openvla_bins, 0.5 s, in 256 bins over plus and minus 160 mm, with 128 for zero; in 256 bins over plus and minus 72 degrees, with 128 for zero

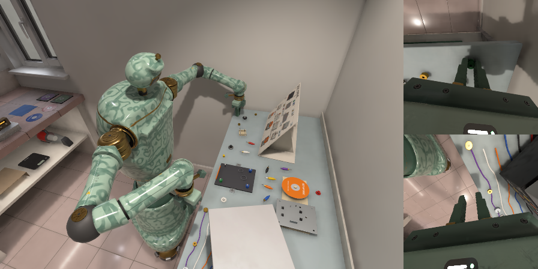R -54 281 807, 5 77 63, 84 32 -45, 21. L 252 -144 1490, 6 78 63, 54 -55 63, 14. Base. Camera 857, -5 -77 -63

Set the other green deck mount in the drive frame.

128 128 128 128 128 128 50 126 114 110 128 128 128 24 128 128 128
